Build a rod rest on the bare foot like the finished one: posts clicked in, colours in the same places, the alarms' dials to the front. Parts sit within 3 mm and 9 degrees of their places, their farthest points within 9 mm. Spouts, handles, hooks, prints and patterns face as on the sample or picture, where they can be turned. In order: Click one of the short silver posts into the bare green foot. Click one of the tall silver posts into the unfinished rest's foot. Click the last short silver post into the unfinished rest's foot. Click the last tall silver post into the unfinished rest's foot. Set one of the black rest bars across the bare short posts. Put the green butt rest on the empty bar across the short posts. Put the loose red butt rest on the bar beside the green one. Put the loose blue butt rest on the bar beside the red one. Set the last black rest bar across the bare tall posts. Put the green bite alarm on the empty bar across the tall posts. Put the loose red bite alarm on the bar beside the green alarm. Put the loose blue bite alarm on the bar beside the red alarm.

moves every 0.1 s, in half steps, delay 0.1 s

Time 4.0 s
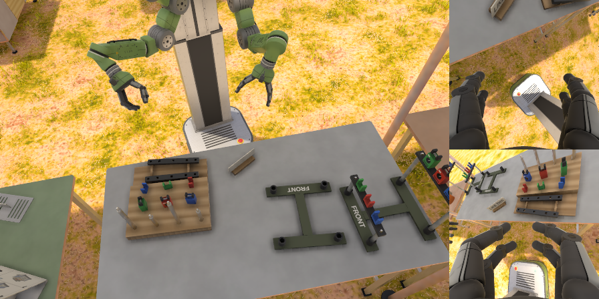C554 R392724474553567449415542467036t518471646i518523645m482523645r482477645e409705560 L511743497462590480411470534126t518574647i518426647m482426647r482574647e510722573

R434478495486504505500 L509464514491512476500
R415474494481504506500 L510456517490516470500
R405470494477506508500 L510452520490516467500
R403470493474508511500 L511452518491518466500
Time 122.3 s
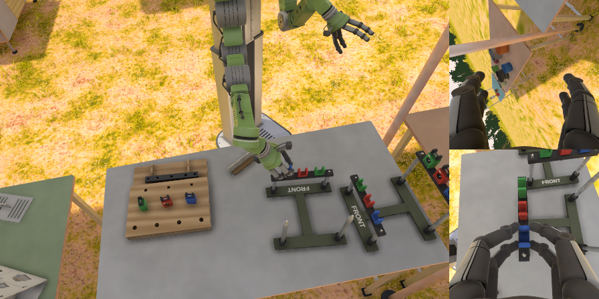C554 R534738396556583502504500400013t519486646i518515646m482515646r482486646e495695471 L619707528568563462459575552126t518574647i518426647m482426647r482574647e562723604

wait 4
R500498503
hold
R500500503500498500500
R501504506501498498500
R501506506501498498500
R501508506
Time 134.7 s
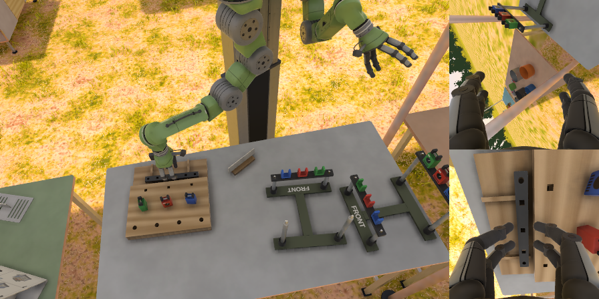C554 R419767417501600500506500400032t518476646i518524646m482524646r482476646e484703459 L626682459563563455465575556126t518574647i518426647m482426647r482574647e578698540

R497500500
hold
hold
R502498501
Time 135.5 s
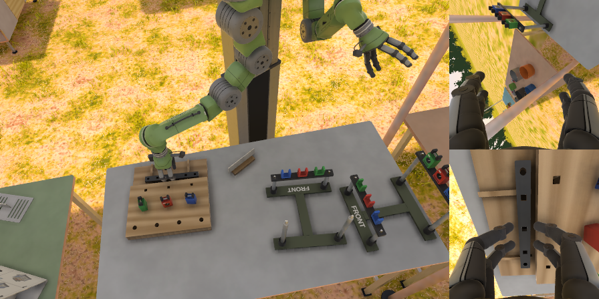C554 R418771418500600500506500400032t518476646i518524646m482524646r482476646e483702459 L626682459563563455465575556126t518574647i518426647m482426647r482574647e578697541

R501512498
R502514504i500501501m500501501
R501520508502502501500i500502501
R502524521i500503502
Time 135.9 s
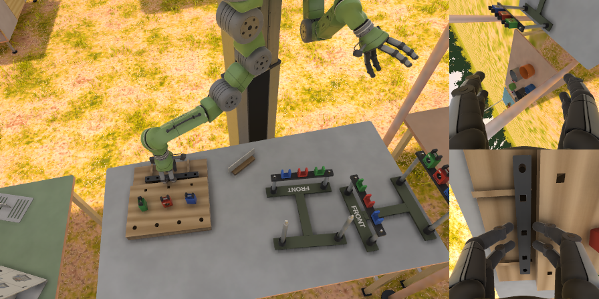C554 R418775418500600499506499400029t518476646i518521645m482522645r482476646e483703458 L627682459563563455465575556126t518574647i518426647m482426647r482574647e578697541

R500518527i500505502m500504502
R502514521i500505502m500504501
Ri500504502m500502501
hold
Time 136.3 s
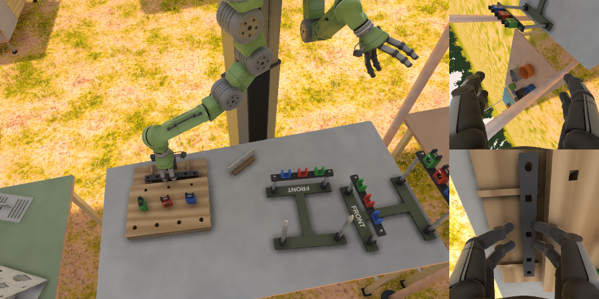C554 R418776421499600499505499400033t518476646i518524646m482525647r482476646e484704460 L627682459563563455465575556126t518574647i518426647m482426647r482574647e578697541

Ri500502503
Rt500502500i500500502r500502500
R501510506t500508500i500501500r500508500
R501508506t500502499i500495498m500495498r500504499
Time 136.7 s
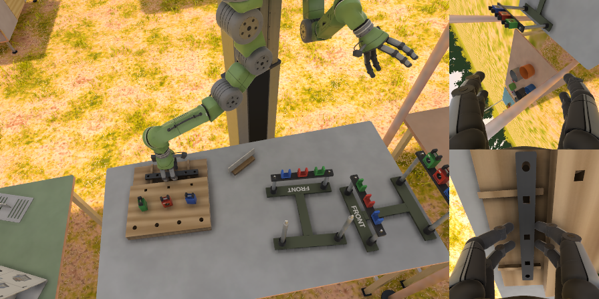C554 R418777422500600500505500400033t518477646i518525648m482526647r482476646e484704460 L626682459563563455465575556126t518574647i518426647m482426647r482574647e578697541

Rt500508497i500483495m500483495r500513496
Rt500514493i500472489m500472489r500522490
Rt500520491i500468485m500468485r500529486
Ri500472486m500472486
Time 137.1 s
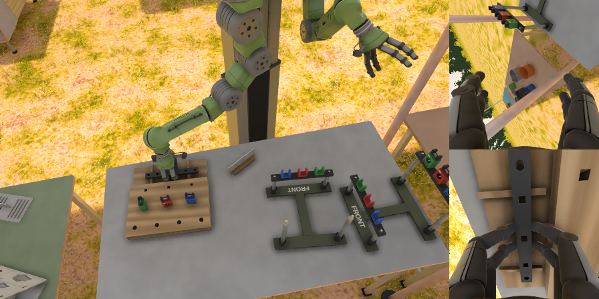C554 R418778423500600500505500400020t518482645i518517645m482518645r482482645e484704460 L626682459563563455465575556126t518574647i518426647m482426647r482574647e578697541

Ri500473487m500473487r500528486 L502500501
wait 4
R501498498
hold
hold
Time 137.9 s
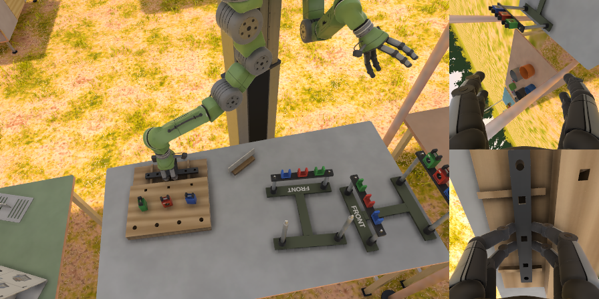C554 R418778422500600500505500400019t518482645i518517645m482518645r482483645e484704460 L626682459563563455465575556126t518574647i518426647m482426647r482574647e578697541

hold
R500470500
R504442498
R515430486
R530434473
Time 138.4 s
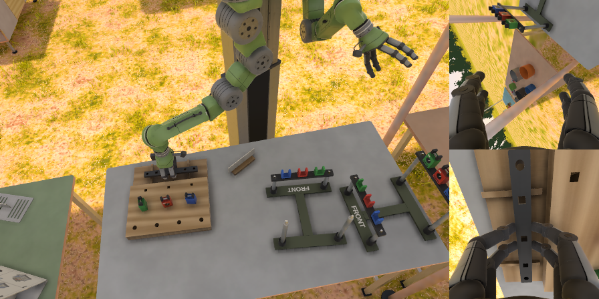C554 R418773422500600500505500400019t518482645i518517645m482518645r482483645e485703460 L626682459563563455465575556126t518574647i518426647m482426647r482574647e578697541

R550440450
R565446433
R576452425
R577454423
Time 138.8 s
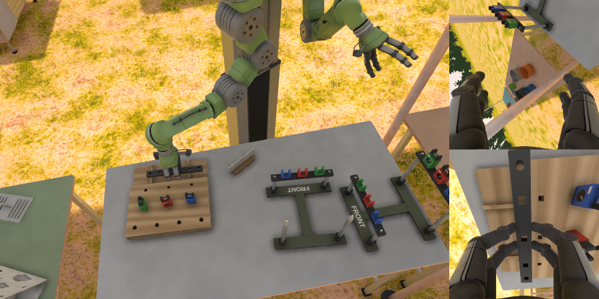C554 R428760412499600500505500400019t518482645i518517645m482518645r482483645e488699460 L626682459563563455465575556126t518574647i518426647m482426647r482574647e578697541

R579456424500502497500e506484485
R578456426e504484481
R579456427e504482478
R581456428
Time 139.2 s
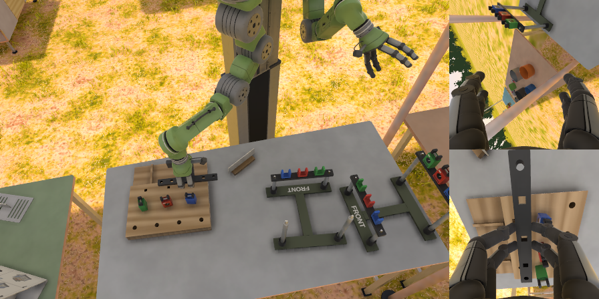C554 R444751396500600501504501400019t518482645i518517645m482518645r482483645e490695457 L626682459563563455465575556126t518574647i518426647m482426647r482574647e578697541

R583456429
R583454429498502496500
R586454432
R586456435
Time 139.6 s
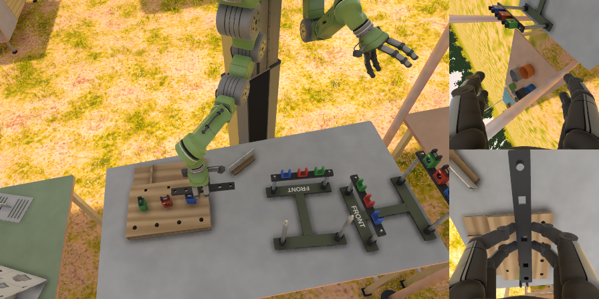C554 R461742381500600501504500400019t518482645i518517645m482518645r482483645e491690451 L626682459563563455465575556126t518574647i518426647m482426647r482574647e577697541

R587456437
R589456441
R592456444
R592458447
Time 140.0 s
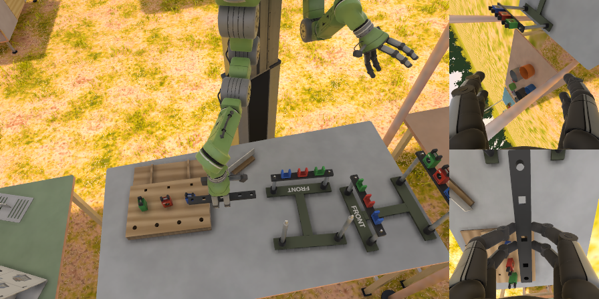C554 R479734367501600500503500400019t518482645i518517645m482518645r482483645e494684442 L626682459563563455465575556126t518574647i518426647m482426647r482574647e577697541

R597458447
R597462450e529474452
R601466455e533478452
R603468459499500502500
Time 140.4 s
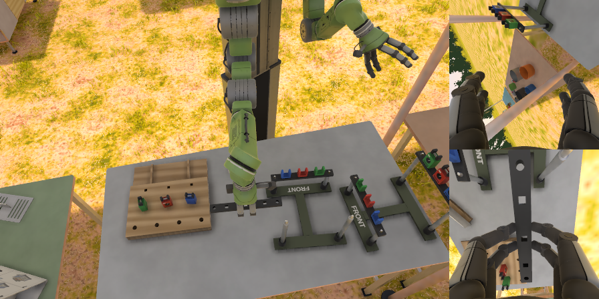C554 R499726356501600500503500400019t518482645i518517645m482518645r482483645e499677431 L627682459563563455465575556126t518574647i518426647m482426647r482574647e577697541

R604472465
R607478470
R611486475498498499500
R613490479
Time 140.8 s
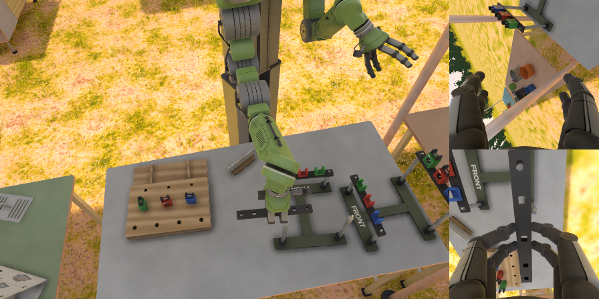C554 R521721347499600501503501400019t518482645i518517645m482518645r482483645e508671422 L627682458563563455465575556126t518574647i518426647m482426647r482574647e577697541

R612500487
R606510492
R586518499
R558518503
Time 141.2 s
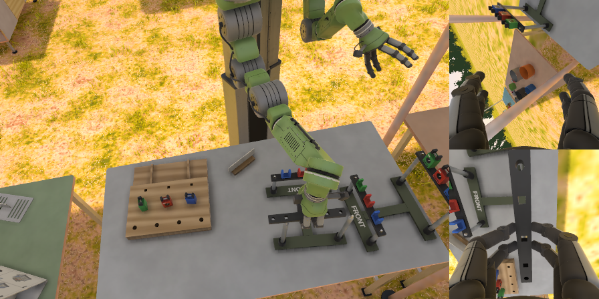C554 R545721343499600501504501400019t518482645i518517645m482518645r482483645e519667415 L627682459563563455465575556126t518574647i518426647m482426647r482574647e577697541

R528512503
R508502503
hold
hold
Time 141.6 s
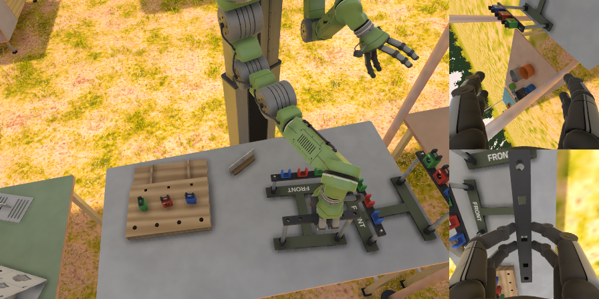C554 R553724343500600500504500400019t518482645i518517645m482518645r482483645e523667414 L627682459563563455465575556126t518574647i518426647m482426647r482574647e577697541

hold
hold
hold
R498498503
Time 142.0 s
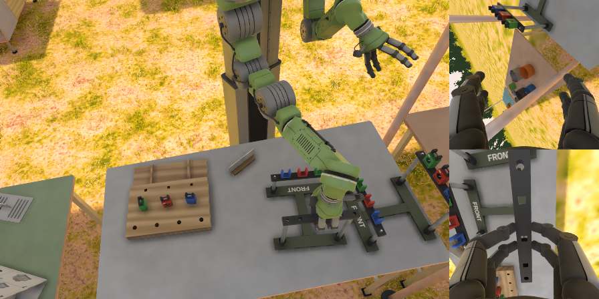C554 R553724343500600500504500400019t518482645i518517645m482518645r482483645e523667414 L627682459563563455465575556126t518574647i518426647m482426647r482574647e577697541

hold
hold
hold
hold
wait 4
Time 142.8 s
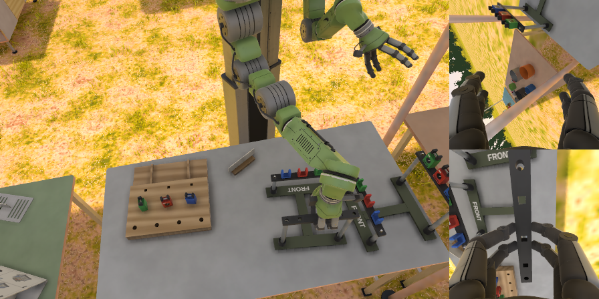C554 R553724343500600500504500400019t518482645i518517645m482518645r482483645e523667414 L627682459563563455465575556126t518574647i518426647m482426647r482574647e577697541

R501500506502502501500
R501506508
R501508508500502500500
R501510506500502500500
R500514503
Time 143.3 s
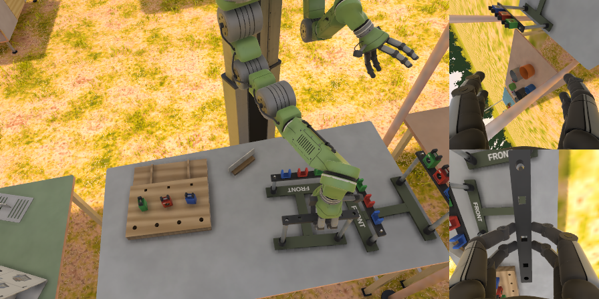C554 R553726344500600501503501400019t518482645i518517645m482518645r482483645e523668415 L627682459563563455465575556126t518574647i518426647m482426647r482574647e577697541

R499516502
R499510502
hold
hold
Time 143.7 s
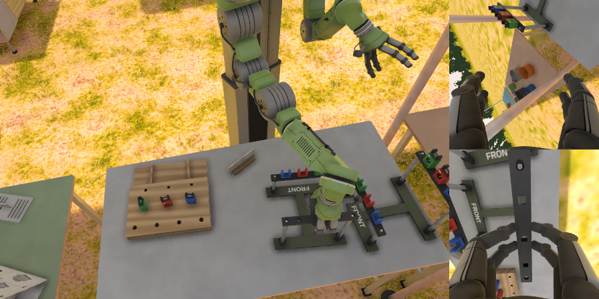C554 R553729344499600501502501400019t518482645i518517645m482518645r482483645e523669415 L627682459563563455465575556126t518574647i518426647m482426647r482574647e577697541

hold
hold
R499510504e501514498 Le500498497
R498522503
R498530503502500501500
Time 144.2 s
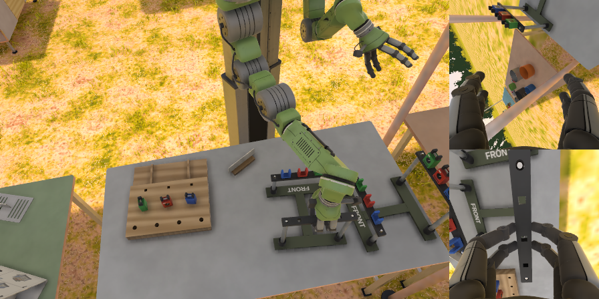C554 R553731344499600501503501400019t518482645i518517645m482518645r482483645e523670415 L627682459563563455465575556126t518574647i518426647m482426647r482574647e577696541

R499532504504500501500
R499530502
R498530503
hold
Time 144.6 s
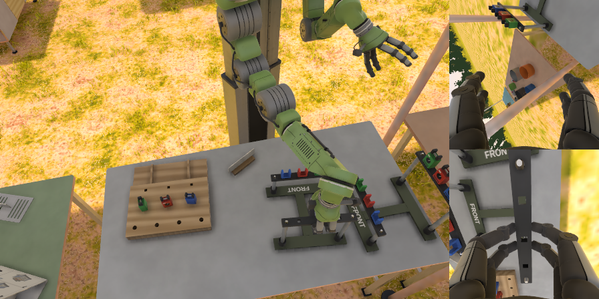C554 R553731344500600501503501400019t518482644i518517644m482518644r482483644e523671413 L626682460563563455465575555126t518574647i518426647m482426647r482574647e577696541

R498530503503500502500
hold
R499528504t500514494i500479491m500479491r500521491
R499518504502500501500t500505499i500492498m500492498r500508498
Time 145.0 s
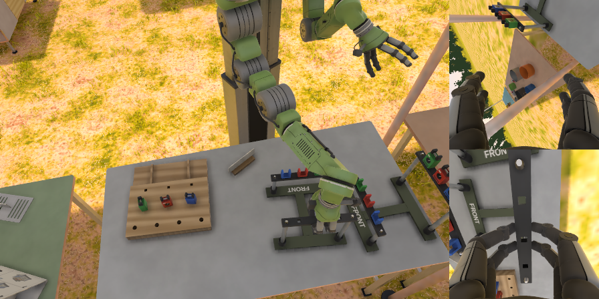C554 R553732344499600501503501400019t518482644i518517644m482517644r482483644e523671413 L627682460563563455465575555126t518574647i518426647m482426647r482574647e577697541

R498506503500500500500t500499500i500500501m500500501r500500501
R498504503t500499500i500501500m500501500r500499500
R498502503t500498500i500501500m500501500r500499500
R499496504i500502499m500502499r500499499
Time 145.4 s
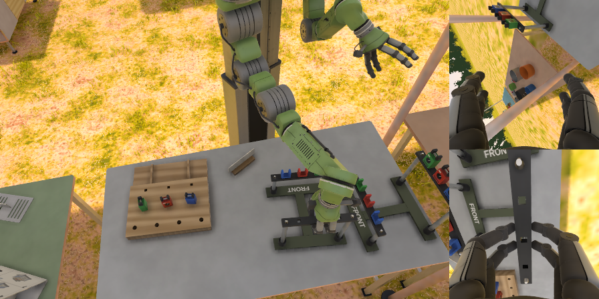C554 R553732344499600501503501400023t518480645i518519645m482520645r482481645e523671414 L627682458563563455465575556126t518574647i518426647m482426647r482574647e577697541

R499492504t500496500i500504500m500504500r500497500
Rr500497500
Rt500498500i500504500r500496500
Rt500498501i500504501m500503501r500496501
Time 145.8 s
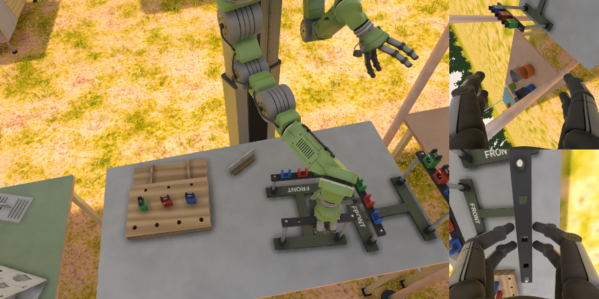C554 R553731344499600501503501400030t518476645i518522645m482523645r482478645e523671414 L627682459563563455465575556126t518574647i518426647m482426647r482574647e577697541

Rt500497501i500504501m500504501r500496501
R499494502t500495501i500506501m500506501r500494501
R498474503500502500500t500493501i500507501m500507501r500493501
R492454504500504500500i500506501m500506501
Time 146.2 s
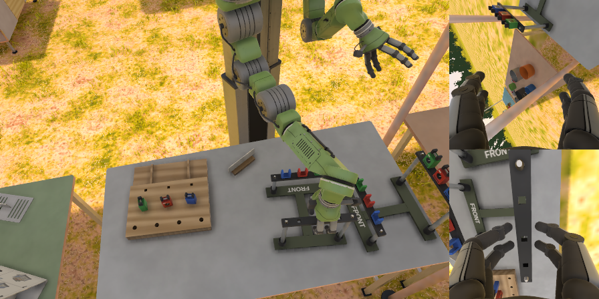C554 R553731344499600501502501400039t518472646i518527646m482527646r482473646e523671414 L627682459563563455465575556126t518574647i518426647m482426647r482574647e577697541

R470448510498512499500
R441456516500522500500r500498500
R414472521500534500500
R398486523500542500500
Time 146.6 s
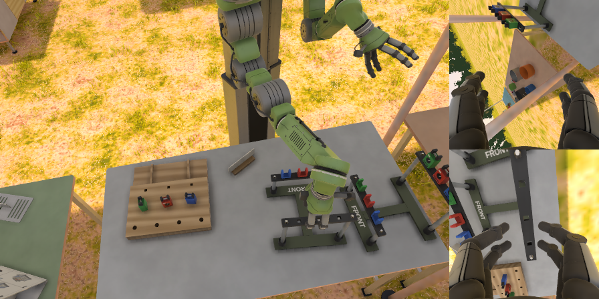C554 R545721346500600501491501400048t518468647i518532647m482532647r482468646e519667417 L627682459563563455465575556126t518574647i518426647m482426647r482574647e577697541

R388500526502546501500
R387508528502552501500e451512536
R391514529502556501500e454516535
R391518529502558501500e458522533 Le500498500
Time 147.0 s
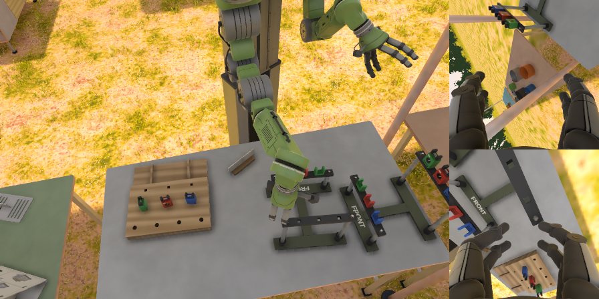C554 R522721351500600501457501410048t518468647i518532647m482532647r482468646e509669425 L626682459563563455465575556126t518574647i518426647m482426647r482574647e577697541

R392520527500562500500
R394522528500564500500
R397522528502564501500
R397524528502564501500
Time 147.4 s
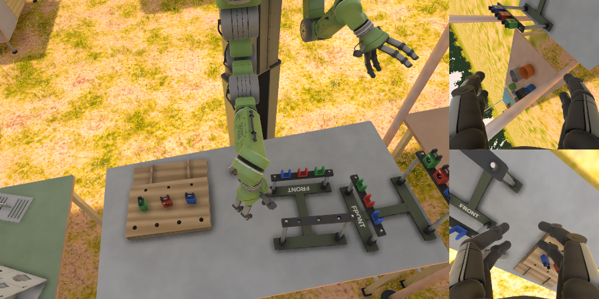C554 R499726357501600501421501438048t518468647i518532647m482532647r482468646e500673432 L627682459563563455465575556126t518574647i518426647m482426647r482574647e577696541

R401524526500564503500
R402524527500564503500
R404526528500564503500
R405526527499564502500
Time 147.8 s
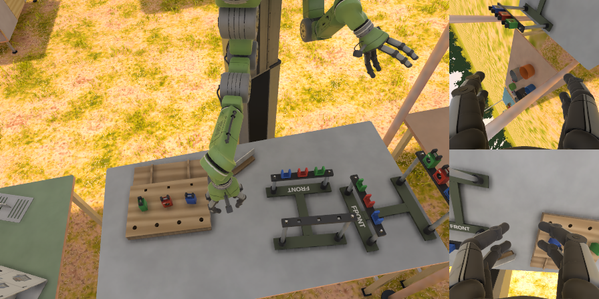C554 R478731362501600501402501481048t518468647i518532647m482532647r482468646e494674437 L627682459563563455465575556126t518574647i518426647m482426647r482574647e577696541

R405526527499564502500
R402526527500564500500
R400526527500566500500
R400526527500564503500
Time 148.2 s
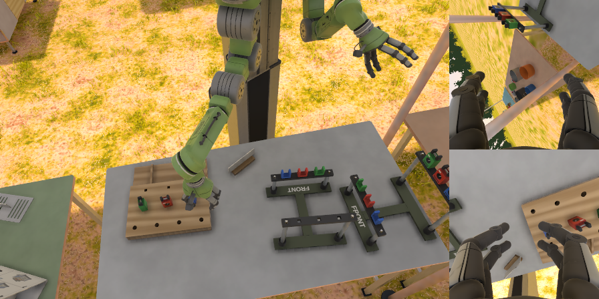C554 R458737368502600501404502529048t518468647i518532647m482532647r482468646e487675438 L627682459563563455465575556126t518574647i518426647m482426647r482574647e577696541

R398526529500562503500
R397526528500562503500
R396526529500560503500
R394524528498558503500
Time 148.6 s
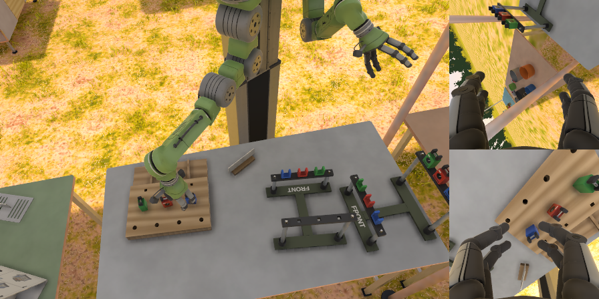C554 R439743373502600501424501565048t518468647i518532647m482532647r482468646e479675437 L626682459563563455465575556126t518574647i518426647m482426647r482574647e577696541

R393522530498554503500
R396520529500548503500
R397518528500542503500
R402514527500536503500
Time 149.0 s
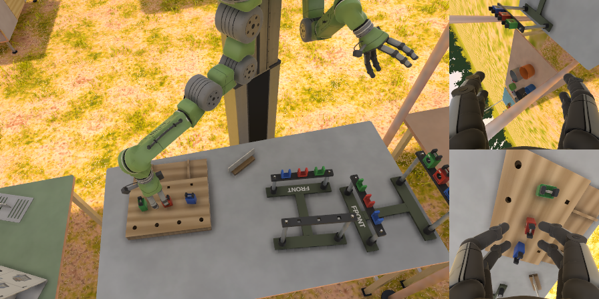C554 R413749379501600500458500591048t518468647i518532647m482532647r482468646e467675434 L626682459563563455465575556126t518574647i518426647m482426647r482574647e577696541

R427512521499526502500
R453508512499516502500
R477504508
R492500504
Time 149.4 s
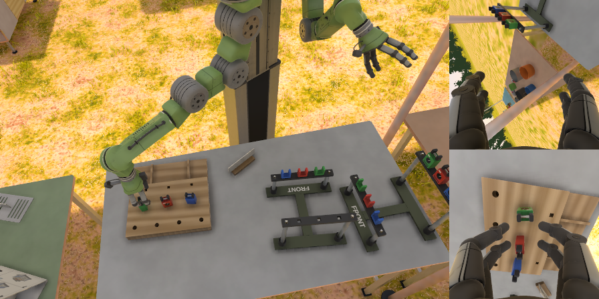C554 R399752383501600500475500597048t518468647i518532647m482532647r482468646e456673432 L626682459563563455465575556126t518574647i518426647m482426647r482574647e577696541

R500498500499500502500
hold
hold
hold
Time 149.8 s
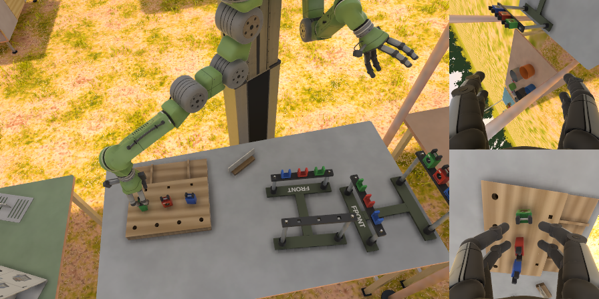C554 R398751383501600500475500597048t518468647i518532647m482532647r482468646e456673432 L626682459563563455465575556126t518574647i518426647m482426647r482574647e577696541

hold
hold
R503498502
hold
R504498501
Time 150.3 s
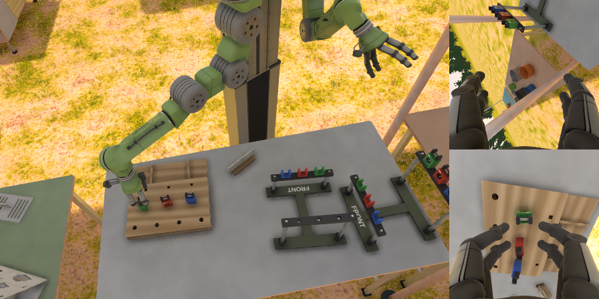C554 R398752383501600500475500597048t518468647i518532647m482532647r482468646e456673432 L626682459563563455465575556126t518574647i518426647m482426647r482574647e577696541

hold
R502498501
hold
R500508503
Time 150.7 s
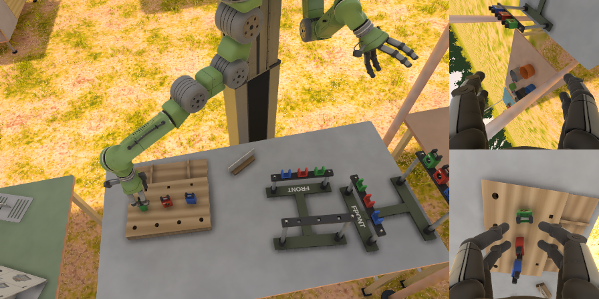C554 R399752383501600500475500597048t518468647i518532647m482532647r482468646e456673432 L626682459563563455465575556126t518574647i518426647m482426647r482574647e577696541

R500528503502500501500e498526499 Le500498500
R499540502500502503500
R499538502
R499524502
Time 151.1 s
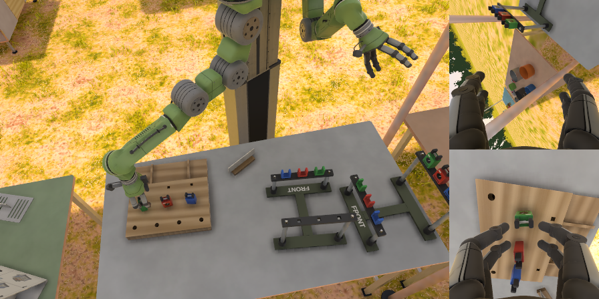C554 R398758383500600500476500597048t518468647i518532647m482532647r482468646e456677432 L626682459563563455465575556126t518574647i518426647m482426647r482574647e577696541

hold
R502500501
hold
hold
